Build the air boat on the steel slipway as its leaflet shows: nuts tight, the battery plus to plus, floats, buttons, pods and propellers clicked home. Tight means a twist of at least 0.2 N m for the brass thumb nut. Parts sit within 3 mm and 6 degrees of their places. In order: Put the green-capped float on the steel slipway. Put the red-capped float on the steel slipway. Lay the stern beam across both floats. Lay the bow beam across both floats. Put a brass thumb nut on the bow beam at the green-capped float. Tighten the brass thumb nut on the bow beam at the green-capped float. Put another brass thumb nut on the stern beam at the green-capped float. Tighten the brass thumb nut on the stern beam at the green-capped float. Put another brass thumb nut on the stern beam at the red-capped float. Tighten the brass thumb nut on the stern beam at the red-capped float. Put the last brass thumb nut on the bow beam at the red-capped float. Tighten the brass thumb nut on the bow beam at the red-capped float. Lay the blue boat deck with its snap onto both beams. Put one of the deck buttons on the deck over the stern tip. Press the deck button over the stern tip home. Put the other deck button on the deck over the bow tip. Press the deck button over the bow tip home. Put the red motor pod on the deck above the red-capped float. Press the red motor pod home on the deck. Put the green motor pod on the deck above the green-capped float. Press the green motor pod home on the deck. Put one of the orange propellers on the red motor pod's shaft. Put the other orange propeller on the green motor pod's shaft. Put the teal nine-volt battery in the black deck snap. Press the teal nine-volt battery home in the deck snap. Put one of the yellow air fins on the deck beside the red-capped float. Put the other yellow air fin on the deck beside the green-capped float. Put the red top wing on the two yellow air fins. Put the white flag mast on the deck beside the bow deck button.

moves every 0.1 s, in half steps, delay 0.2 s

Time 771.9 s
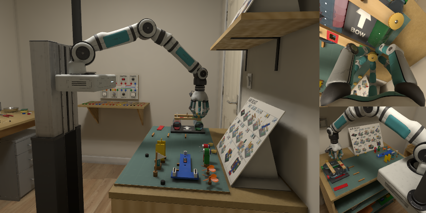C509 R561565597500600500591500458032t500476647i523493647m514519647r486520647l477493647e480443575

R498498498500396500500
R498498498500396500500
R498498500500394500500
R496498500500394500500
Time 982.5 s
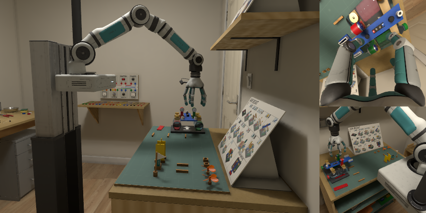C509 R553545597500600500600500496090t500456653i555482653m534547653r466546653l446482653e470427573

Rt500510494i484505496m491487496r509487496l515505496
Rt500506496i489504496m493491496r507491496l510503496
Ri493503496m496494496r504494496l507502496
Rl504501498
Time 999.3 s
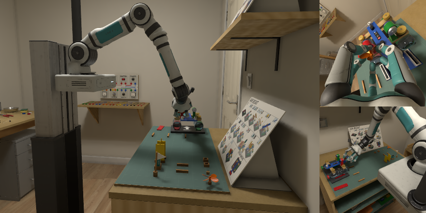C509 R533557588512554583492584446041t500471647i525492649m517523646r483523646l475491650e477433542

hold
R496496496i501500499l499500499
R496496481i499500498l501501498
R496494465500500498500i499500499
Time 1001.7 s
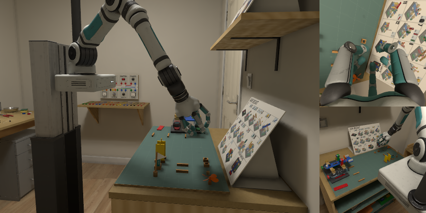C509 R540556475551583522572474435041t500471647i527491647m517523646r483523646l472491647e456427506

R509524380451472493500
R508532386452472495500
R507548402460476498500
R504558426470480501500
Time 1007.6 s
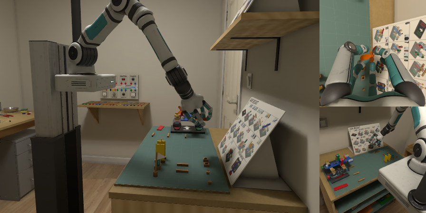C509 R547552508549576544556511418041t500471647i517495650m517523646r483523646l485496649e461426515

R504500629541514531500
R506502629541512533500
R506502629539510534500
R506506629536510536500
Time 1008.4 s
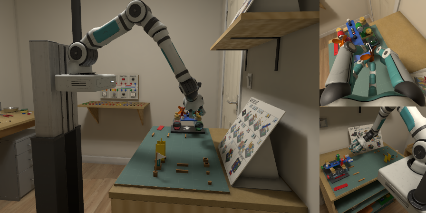C509 R551553566527558577517576437041t500471647i517495650m517523646r483523646l485496649e475434533

R501516544511502513500
R500508518
R498500504502500500500
hold
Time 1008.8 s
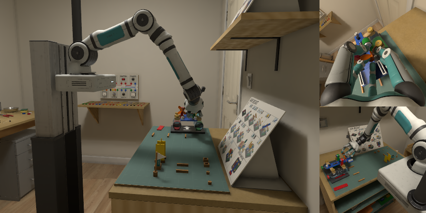C509 R552556583519551584500586448041t500471647i517495650m517523646r483523646l485497649e481442540

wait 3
R496498496
R497498494
hold
hold
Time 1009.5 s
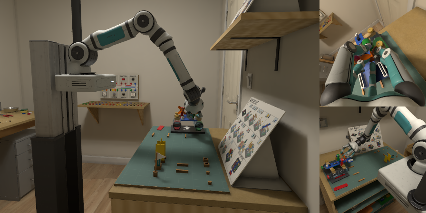C509 R551557584519550584500586449041t500471647i517495650m517523646r483523646l485497649e481442540

hold
R496498500500504500500
R496496502500508500500
R496496504500508500500
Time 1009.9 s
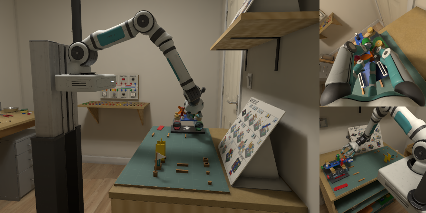C509 R551557583519550584500586449041t500471647i517495650m517523646r483523646l485497649e481442540

R498498504
R499498506
R499498506
R497498506
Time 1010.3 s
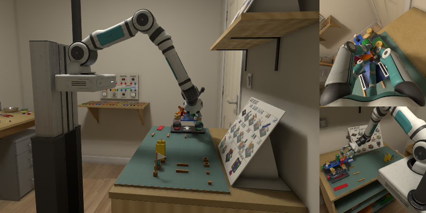C509 R551557585523550583498586449041t500471647i517495650m517523646r483523646l485497649e480441541

R498498504
hold
hold
hold
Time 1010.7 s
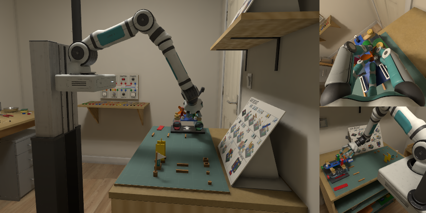C509 R551557586523550583498586449041t500471647i516495650m517523646r483523646l485496649e480441542

R498498502
R497498508
R499498510
R499498508
R499498506
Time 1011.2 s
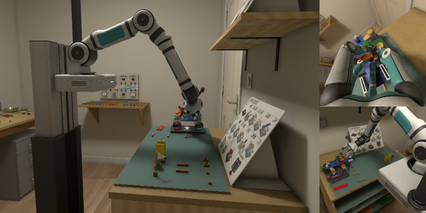C509 R551557587523550583498586449041t500471647i516495650m517523646r483523646l485496649e480441542

hold
hold
R496498496r501500501
R497498490
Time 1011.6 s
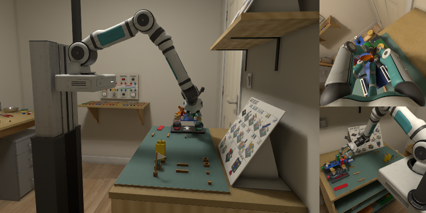C509 R552557588523550583498586449041t500471647i516496649m517523646r483523646l485497649e480441543

hold
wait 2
Ri504499500l496499500
hold
Rl496499500
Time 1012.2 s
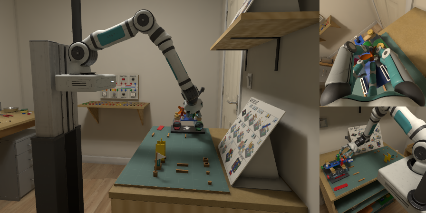C509 R551557587523550583498586449041t500471647i516495650m517523646r484523647l485496649e480441542

Ri504499500l496498500
R496498498i504498500r499500499l496498500
Ri504498500l496498500
Ri504499500l496498500
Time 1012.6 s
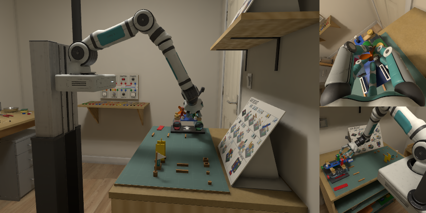C509 R552557586523550583498586449041t500471647i520494650m517523646r484523647l480495649e480441542

Ri504499500l496498500
Ri504499499
Ri504499499l496498499
Ri504499499
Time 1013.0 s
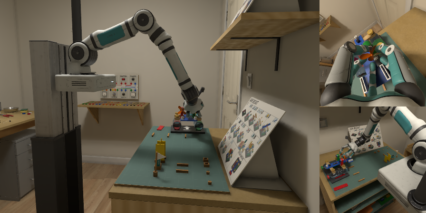C509 R551557586523550583498586449041t500471647i525492649m517523646r483523646l476493649e480441542

Ri502499499
R498498496t500501500i498500498m499499500r501499500l501500498
R496498481l501500499
R494494465i498501499
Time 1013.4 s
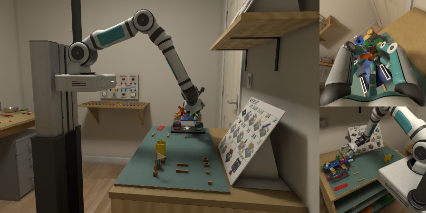C509 R551557586523550583498586449041t500471647i528491648m517523646r483523646l473491648e480441542

R489488457494498499500
R481482452488496499500
R467482432478492498500
R456488407470490499500
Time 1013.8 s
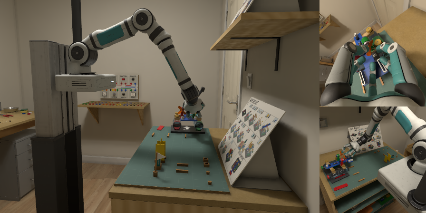C509 R550556580522552583498585447039t500472647i526491647m516522646r484522646l474491647e479439539

R451492390466488498500
R448494386464486498500
R448496384462486498500
R448496384460486500500
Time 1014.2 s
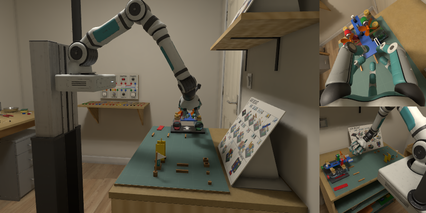C509 R542554562518567572503573432039t500472647i526492647m516522646r484522646l474491647e472430533

R448496386462484500500
R448498386462484498500
R446500384462484500500
R448500384462482500500
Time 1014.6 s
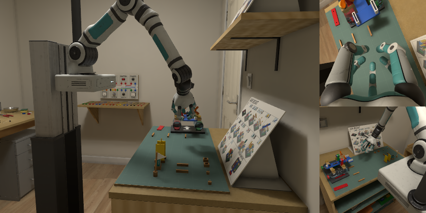C509 R530554536512584553512551415039t500472647i526492647m516522646r484522646l474491647e464421527

R448500386464482500500
R448502386464482502500
R448504386464482502500
R448508386466482502500
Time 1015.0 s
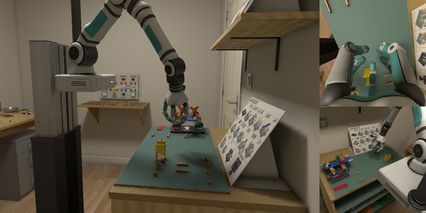C509 R519554511508595530524527407039t500472647i526492647m516522646r484522646l474491647e457416523

R448512386470482503500
R450518388471482505500
R453528396473484505500
R459536411479486506500
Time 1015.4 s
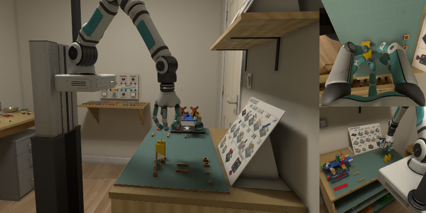C509 R507556485504600507536505407039t500472647i526492647m516522646r484522646l474491647e452415518

R474540443487488505500
R487538472493492505500
R495524491496496504500
hold
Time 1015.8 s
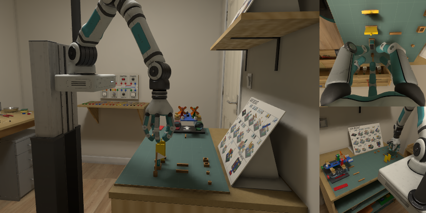C509 R499564466500600493546494411039t500472647i526492647m516522646r484522646l474491647e452420510

hold
hold
R498498500
hold
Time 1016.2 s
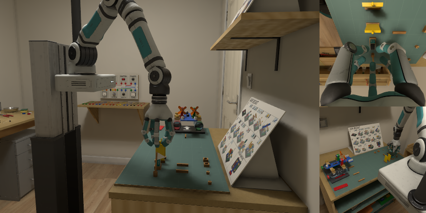C509 R499567465499600491548493412039t500472647i526492647m516522646r484522646l474491647e453422509

R498514500i499500500l501500500
R498538500t500505498i493502497m496495498r504495498l507502497
R498554500t500501500i499500500m499500500r500500501l501500500
R498554502t500503499i496501499m498497499r502498499l504501499
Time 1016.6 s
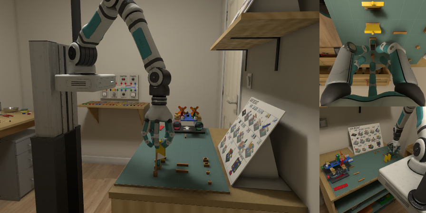C509 R498569465499600491547493412039t500472647i525492646m516522646r484522646l474491647e454423509

R498544502t500507497i491503496m495492496r506493496l509503496
R498532502t500499501i502500501m501501501r500501501l499500501
R498518500l496499502
R496508502i507498503r496504503
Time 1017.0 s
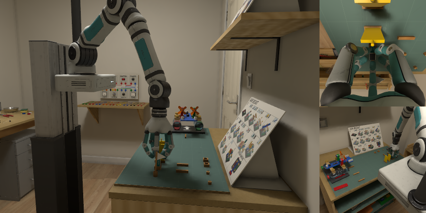C509 R499580465499600491548493412026t500478644i519494644m512516644r488517644l481494644e458430505

Ri503499501r498502501
hold
hold
hold
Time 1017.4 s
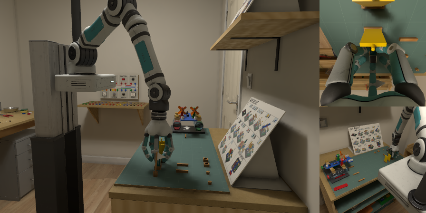C509 R498582465499600491547493412036t500474647i525492647m515521646r485521647l476492647e459432504

hold
R500498502
hold
hold
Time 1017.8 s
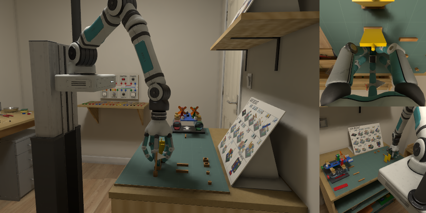C509 R498582465499600491547493412036t500474647i525492647m515521646r484521647l476492647e459432504

R498498502
hold
Rt500502500i498500500m497496500r501498500l505502500
Rm494492501l509503501
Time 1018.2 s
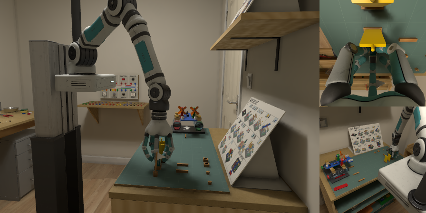C509 R498582465499600491547493412036t500474647i525492647m515521646r484521647l476492647e459432504

Rl509503500
Rm494492500l509503500
Rm493491498l511503498
Rm493490497l511504497
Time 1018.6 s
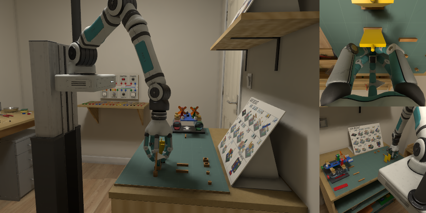C509 R498582465499600491547493412029t500476647i523492647m511514648r485520647l483495648e459432504

Rm492490496l512504496
Rm490488494l514506494
Rm490489493
Rl513507493
hold
